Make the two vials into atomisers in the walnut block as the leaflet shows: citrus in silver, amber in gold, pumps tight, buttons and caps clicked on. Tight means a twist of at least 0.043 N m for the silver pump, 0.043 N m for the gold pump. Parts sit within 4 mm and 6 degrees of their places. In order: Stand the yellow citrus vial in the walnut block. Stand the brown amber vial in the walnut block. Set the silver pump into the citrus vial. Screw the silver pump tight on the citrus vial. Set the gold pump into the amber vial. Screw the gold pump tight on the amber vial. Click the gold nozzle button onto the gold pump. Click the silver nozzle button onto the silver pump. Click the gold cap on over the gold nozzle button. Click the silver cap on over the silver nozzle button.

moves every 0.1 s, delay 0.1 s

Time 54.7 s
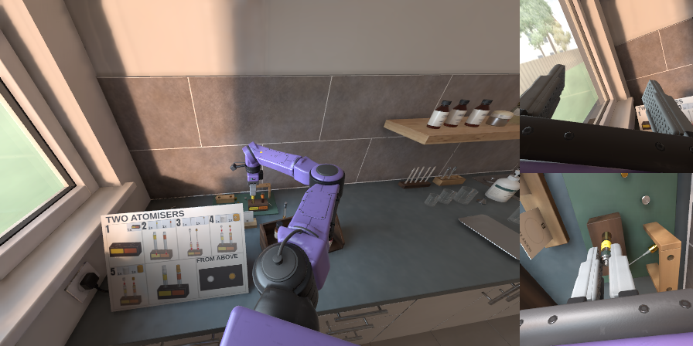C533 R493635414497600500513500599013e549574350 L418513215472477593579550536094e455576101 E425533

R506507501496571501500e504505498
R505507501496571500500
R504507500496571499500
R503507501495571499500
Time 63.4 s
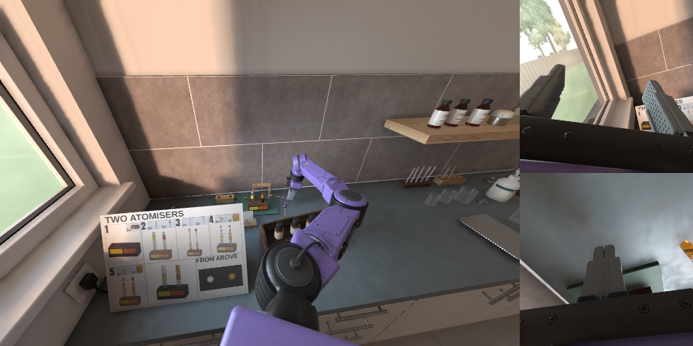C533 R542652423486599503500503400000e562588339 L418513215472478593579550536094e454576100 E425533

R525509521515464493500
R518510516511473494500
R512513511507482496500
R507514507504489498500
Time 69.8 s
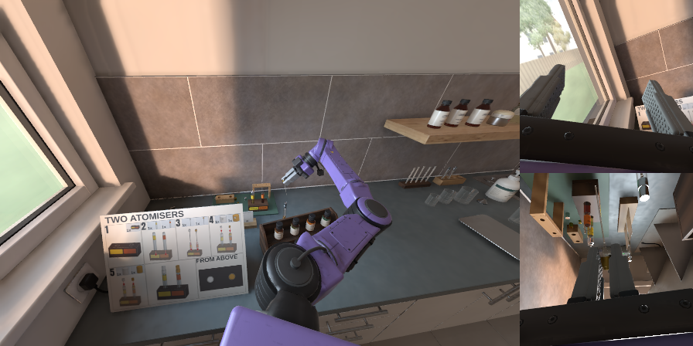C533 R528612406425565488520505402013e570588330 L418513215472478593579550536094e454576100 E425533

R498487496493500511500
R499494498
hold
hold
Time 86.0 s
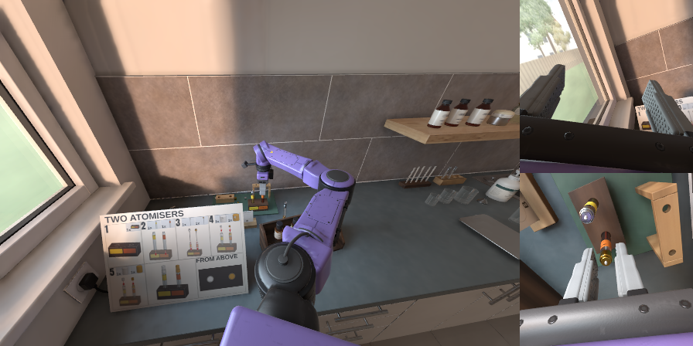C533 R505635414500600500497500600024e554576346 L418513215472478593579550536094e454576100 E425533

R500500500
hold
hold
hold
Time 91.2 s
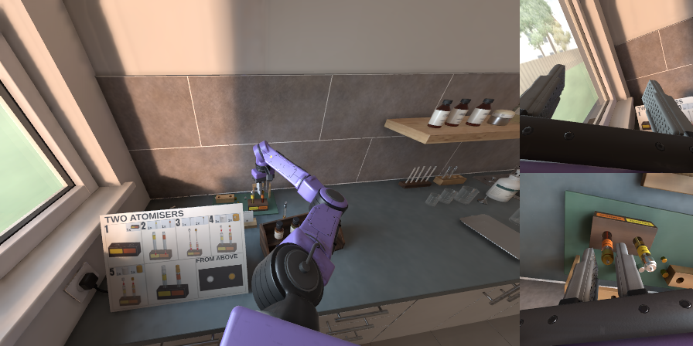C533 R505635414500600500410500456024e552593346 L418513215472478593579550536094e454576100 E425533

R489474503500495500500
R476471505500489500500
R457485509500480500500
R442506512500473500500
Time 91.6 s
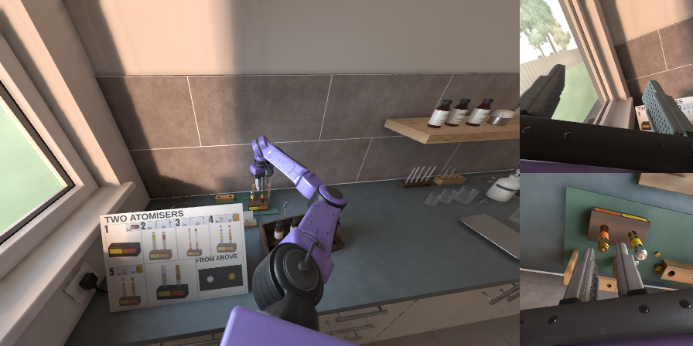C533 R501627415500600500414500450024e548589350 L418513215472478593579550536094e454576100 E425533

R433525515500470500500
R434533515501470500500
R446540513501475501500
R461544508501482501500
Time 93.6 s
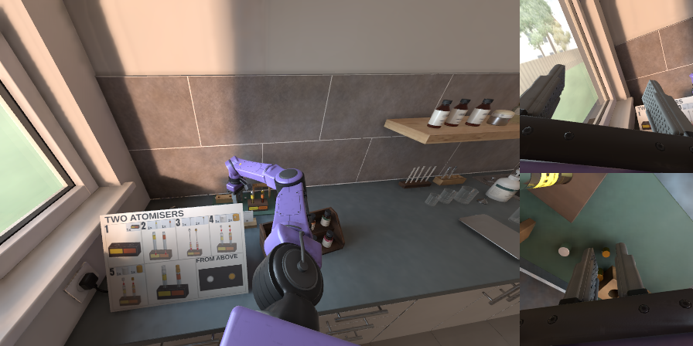C533 R472657422500600500444500417024e525583359 L418513215472478593579550536094e454576100 E425533

hold
hold
hold
R500500500500500500483
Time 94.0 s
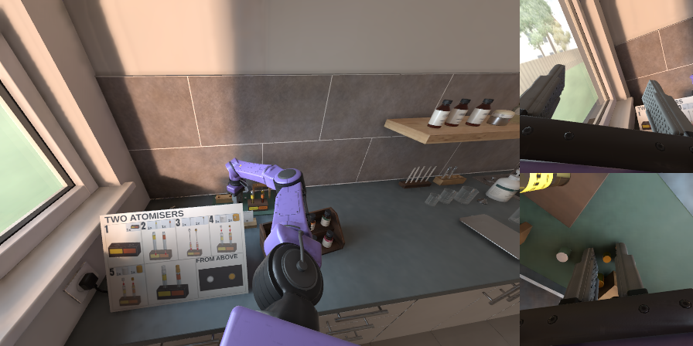C533 R473659422500600500444500417024e524583359 L418513215472478593579550536094e454576100 E425533

hold
hold
hold
hold
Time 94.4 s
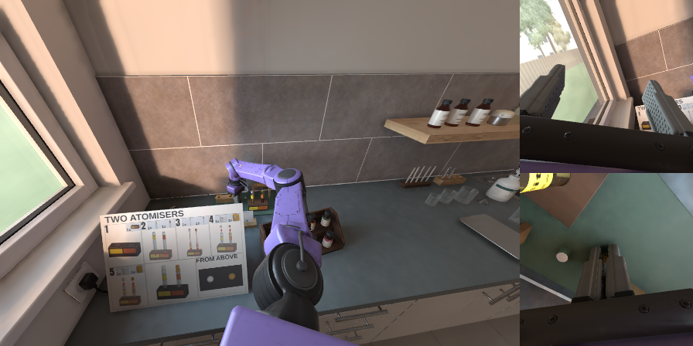C533 R473659422500600500444500417009e524583359 L418513215472478593579550536094e454576100 E425533

R500500500500500500497
R500500500500500500504
hold
hold
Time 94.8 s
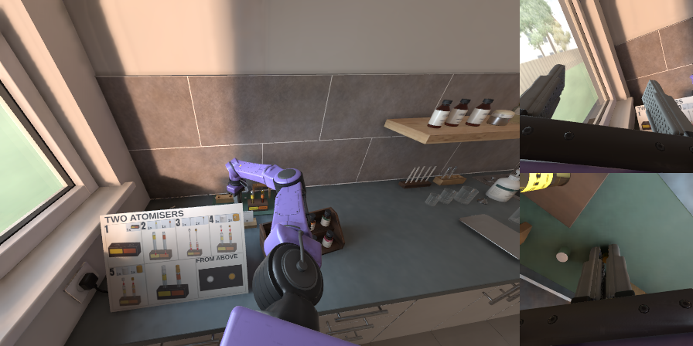C533 R472659422500600500444500417009e524583359 L418513215472478593579550536094e454576100 E425533

hold
hold
R500493499
R500483500
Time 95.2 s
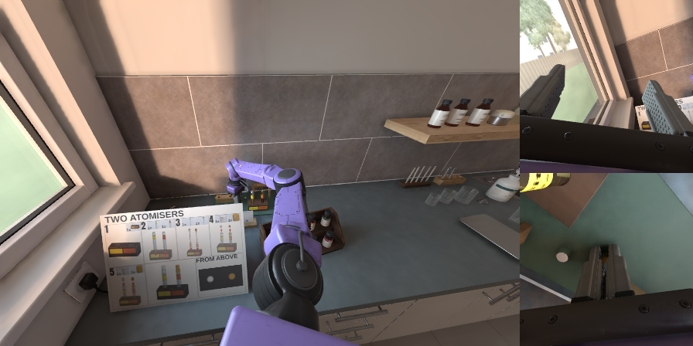C533 R473659422500600500444500417009e524583359 L418513215472478593579550536094e454576100 E425533

R500466500
R502450500
R511440497499498500500
R524437494499497499500e525503494
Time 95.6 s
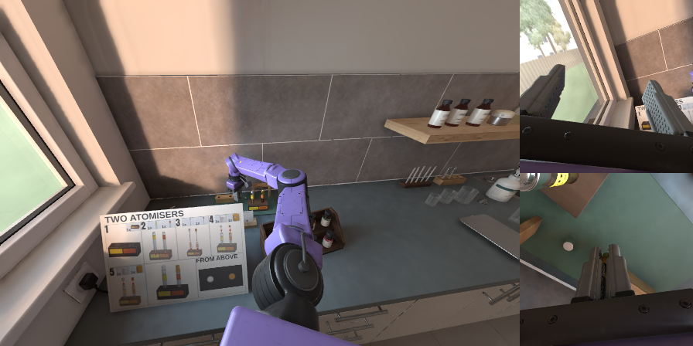C533 R473648422499600500445500417009e528583358 L418513215472478593579550536094e454576100 E425533

R541444490499496499500e535507489
R555454488500495499500e542508485
R564463486500494499500
R564469486500493499500
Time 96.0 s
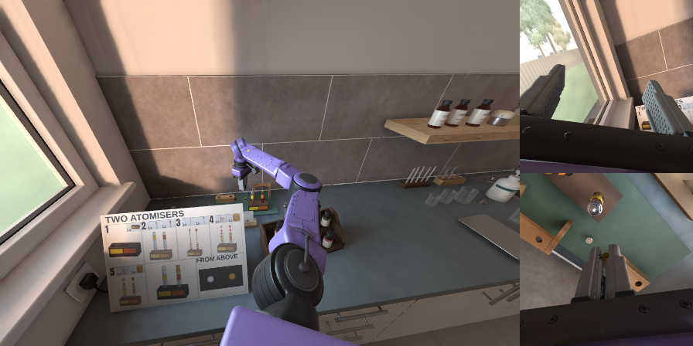C533 R486630419499600500449500414009e541586353 L418513215472478593579550536094e455576100 E425533

R555482488499494499500
R542494490499496499500
R525506494
R512511497
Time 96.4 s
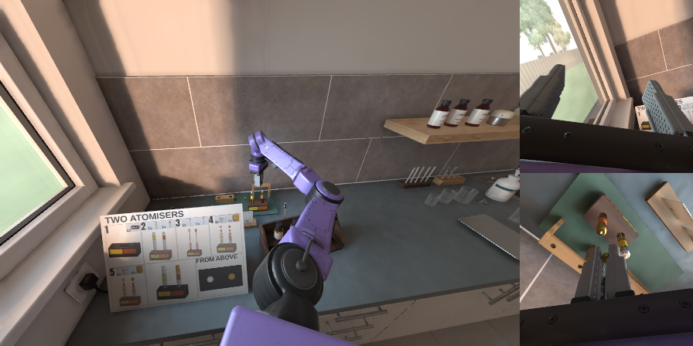C533 R503624415499600500454500411009e551588348 L418513215472477593579550536094e454576100 E425533

R504510499
hold
R500502500
hold
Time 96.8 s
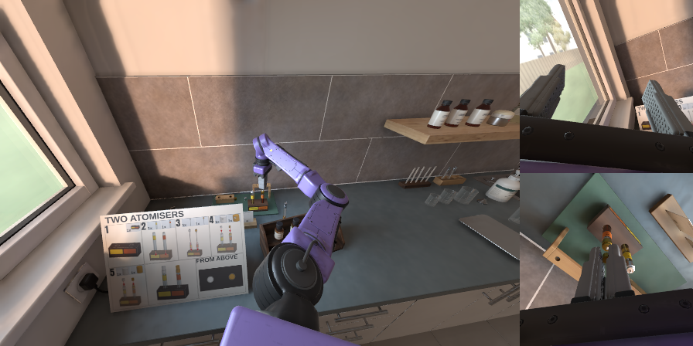C533 R505627414500600500454500411009e552589347 L418513215472478593579550536094e455576100 E425533

hold
R500500500500499500500
hold
hold
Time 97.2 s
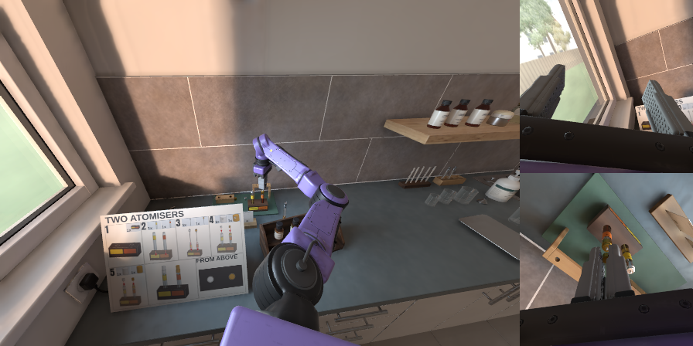C533 R505627414500600500455500411009e552589347 L418513215472478593579550536094e454576100 E425533

hold
hold
hold
hold
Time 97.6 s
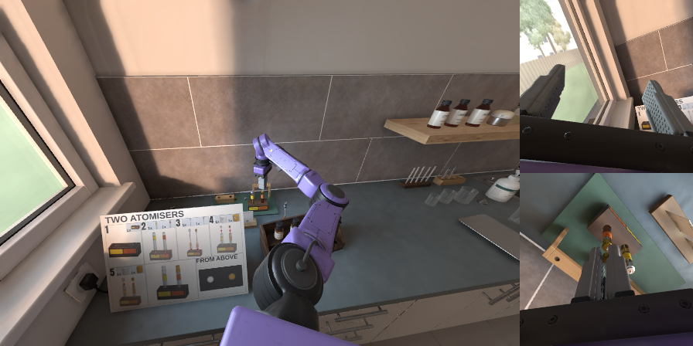C533 R505627414500600500455500411009e552589347 L418513215472478593579550536094e454576100 E425533

hold
hold
hold
hold
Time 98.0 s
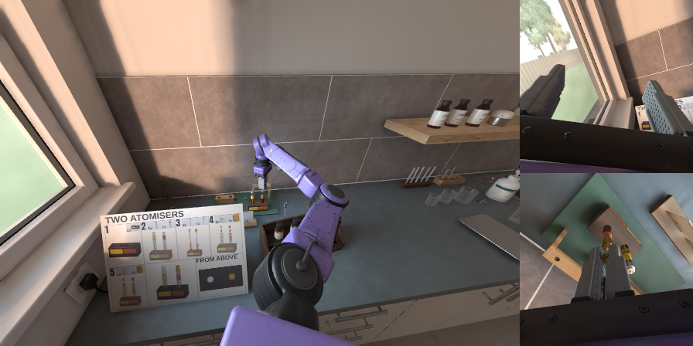C533 R505627414500600500455500411009e552589347 L418513215472478593579550536094e454576100 E425533

hold
hold
hold
hold
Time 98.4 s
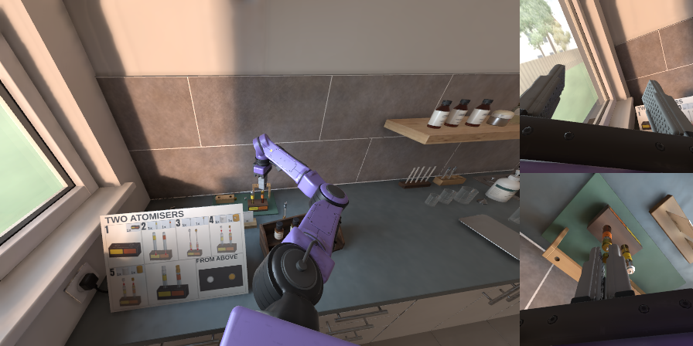C533 R505627414500600500455500411009e552589347 L418513215472478593579550536094e454576100 E425533

hold
hold
hold
hold
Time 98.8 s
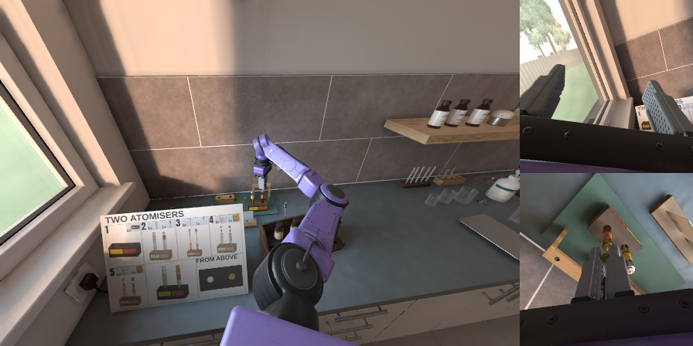C533 R505627414500600500455500411009e552589347 L418513215472478593579550536094e454576100 E425533

hold
hold
hold
hold
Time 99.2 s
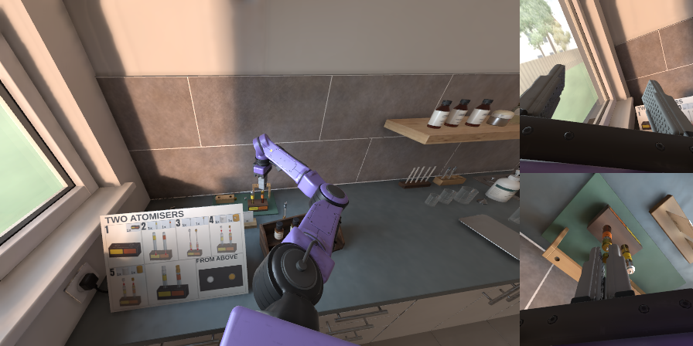C533 R505627414500600500455500411009e552589347 L418513215472478593579550536094e454576100 E425533

hold
hold
hold
hold
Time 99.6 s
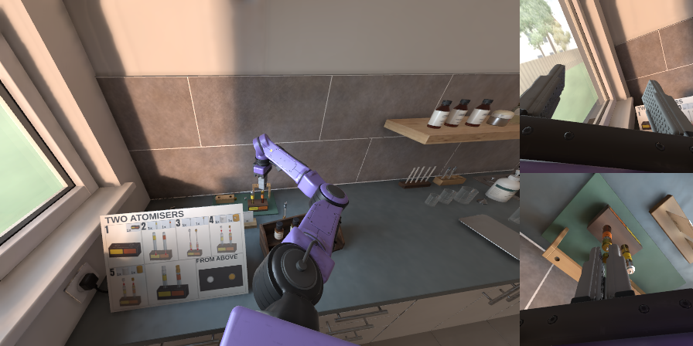C533 R505627414500600500455500411009e552589347 L418513215472478593579550536094e454576100 E425533

hold
hold
hold
hold
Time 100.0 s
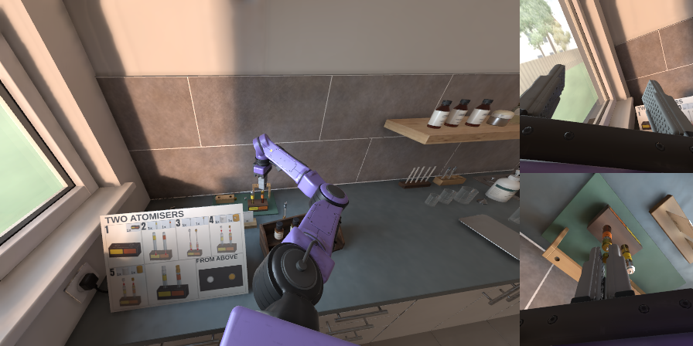C533 R505627414500600500455500411009e552589347 L418513215472478593579550536094e454576100 E425533

hold
R500503499
R501506499
R501509499
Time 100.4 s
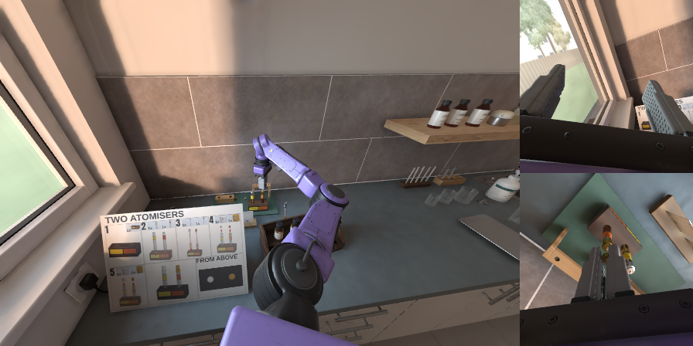C533 R505628414500600500455500411009e552590347 L418513215472478593579550536094e454576100 E425533

R501509499
R500510499
R500510499
R499510500
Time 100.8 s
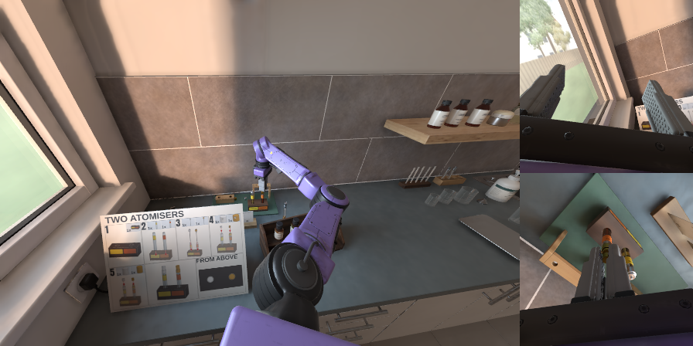C533 R505631414500600500455500411009e553591346 L418513215472478593579550536094e454576100 E425533

R500508500
R500507500
hold
hold
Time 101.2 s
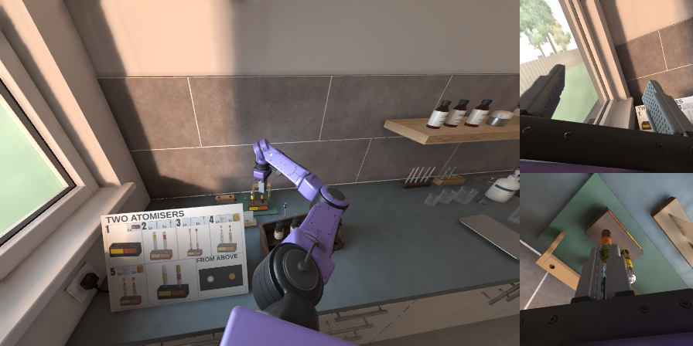C533 R505632414500600500455500411009e553592347 L418514215472477593579550536094e454576101 E425533

hold
hold
hold
R501503500
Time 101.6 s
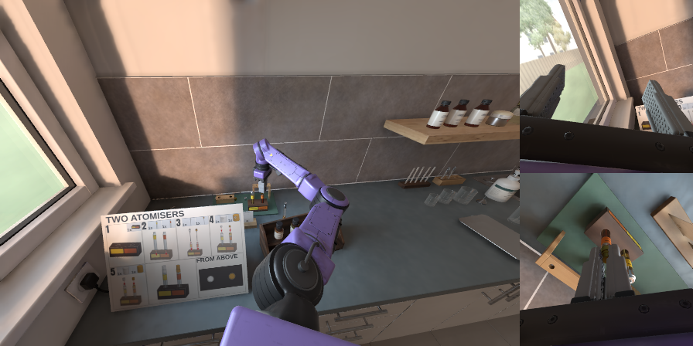C533 R505632414500600500455500411009e553592347 L418514215472477593579550536094e454576101 E425533

R501500500500500500512
hold
R500500500
hold
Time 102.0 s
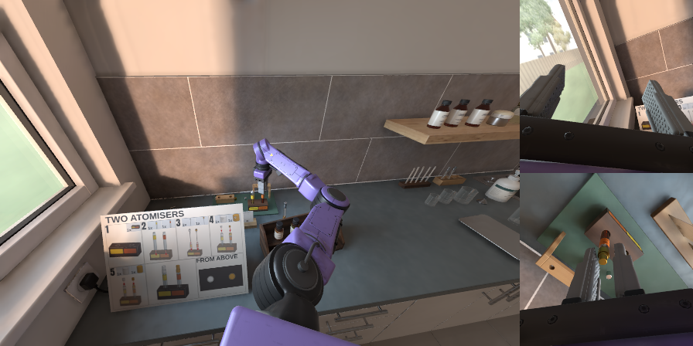C533 R505632413500600500455500411021e553592346 L418513215472478593579550536094e454576100 E425533

R500497498
R500490499
R497482500500497500500
R486478501501481500500
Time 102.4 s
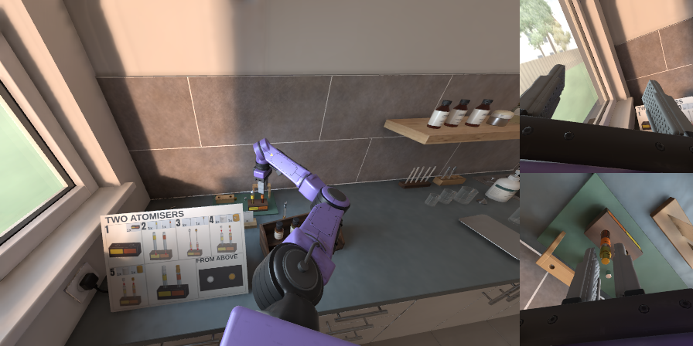C533 R505630413499600500455500411021e553591346 L418513215472478593579550536094e455576100 E425533

R473480501503461499494
R461489500504443499500
R454498500505433498500
R451504500505430498500
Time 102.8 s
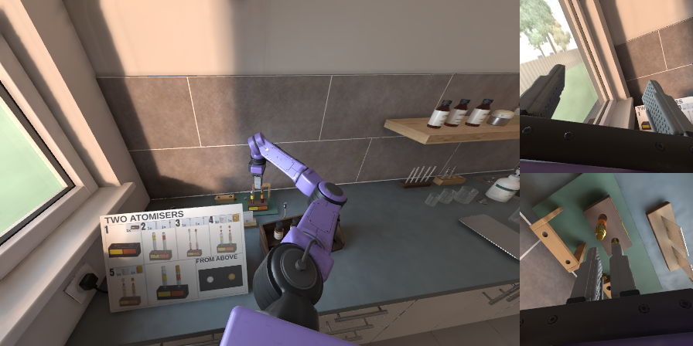C533 R498625414499600503488503401015e550588348 L418513215472478593579550536094e454576100 E425533

R450507500505428497500
R451508500505428496500
R451508501506428495500
R452508503506428495500
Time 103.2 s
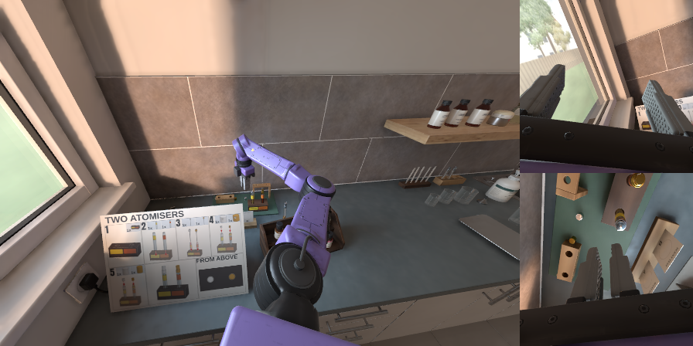C533 R482627414499600507564506423015e543585353 L418513215472478593579550536094e454576100 E425533

R453509505506428494500
R454510508506428493500
R456512511507429492500
R457513515507429491500
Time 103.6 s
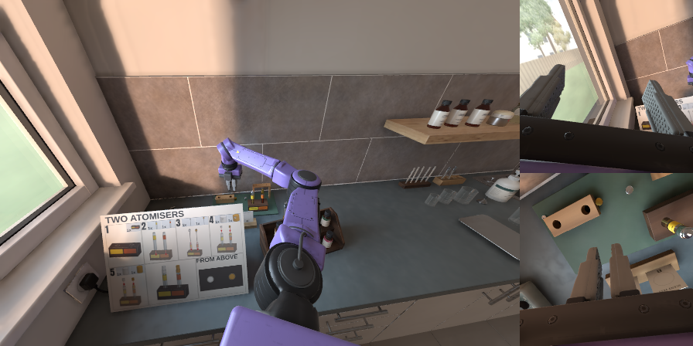C533 R465630416498599513600501505015e530582358 L418513215472478593579550536094e455576100 E425533

R459514517507429491500
R460515520507429490500
R462516522508430489500e458499504 Le500500500
R465515522508437489500
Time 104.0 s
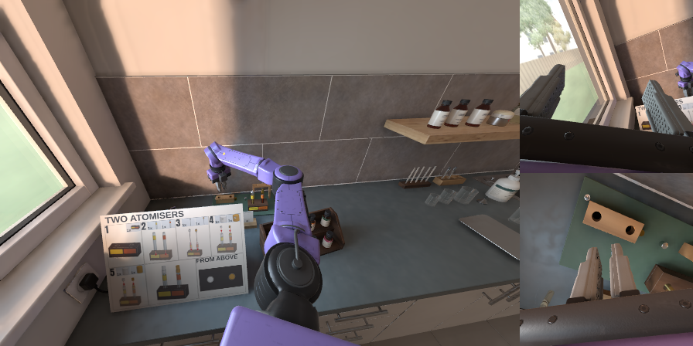C533 R451635421496598517565489576015e517579360 L418513215472478593579550536094e455576100 E425533

R470513520507445490500
R478509515505459493500
R486506510504472495500
R493503505502485498500
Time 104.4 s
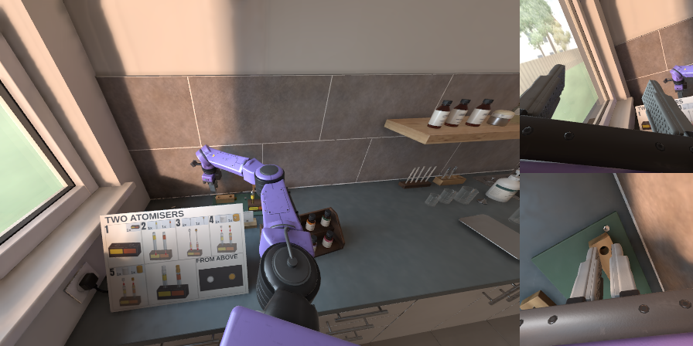C533 R441639427496598521508479597015e506580360 L418513215472478593579550536094e455576100 E425533

R497501503
hold
hold
hold
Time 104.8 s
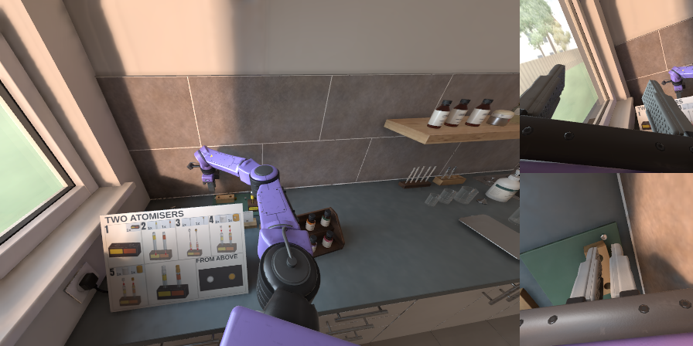C533 R440639429495597522499478597015e505580360 L418513215472478593579550536094e454576100 E425533

hold
hold
Re500494500 Le499500500
hold
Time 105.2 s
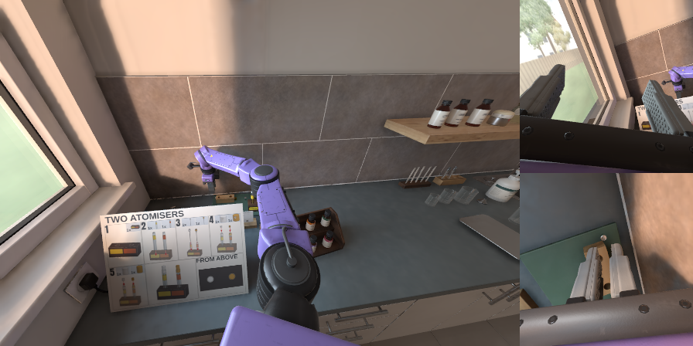C533 R440639429495597522499478597015e505580360 L418513215472478593579550536094e455576100 E425533

Re498486499 Le500501500
Re496485499
Re496482498
Re495483498
